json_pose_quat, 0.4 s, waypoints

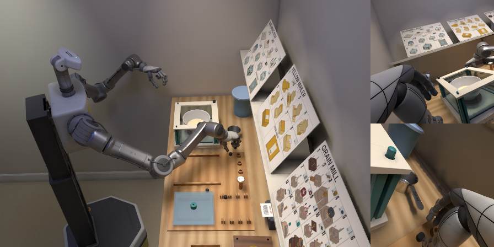R 818 -275 62, 5 0 -100, 99 15 5, 32, tips 15 26 134, 26 74 136, 6 75 136, -11 43 71. L 588 265 236, 19 -52 -83, -81 40 -44, 40, tips 14 -23 134, 26 -79 135, 7 -79 135, -11 -43 71. Base. Camera 139 -1576 1432, 24 74 -63, 93 -35 -6
{"right": {"position": [0.818, -0.275, 0.062], "rotation": [0.017, 0.652, 0.758, 0.017], "gripper": 0.032, "thumb": [0.015, 0.026, 0.134], "index": [0.026, 0.074, 0.136], "middle": [0.006, 0.075, 0.136], "ring": [-0.011, 0.043, 0.071]}, "left": {"position": [0.588, 0.265, 0.236], "rotation": [0.045, 0.467, -0.834, 0.289], "gripper": 0.040, "thumb": [0.014, -0.023, 0.134], "index": [0.026, -0.079, 0.135], "middle": [0.007, -0.079, 0.135], "ring": [-0.011, -0.043, 0.071]}, "base": [0.000, 0.000, 0.000]}

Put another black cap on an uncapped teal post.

{"right": {"position": [0.817, -0.276, 0.023], "thumb": [0.014, 0.026, 0.134], "index": [0.026, 0.075, 0.136], "middle": [0.006, 0.075, 0.135], "ring": [-0.011, 0.044, 0.071]}}
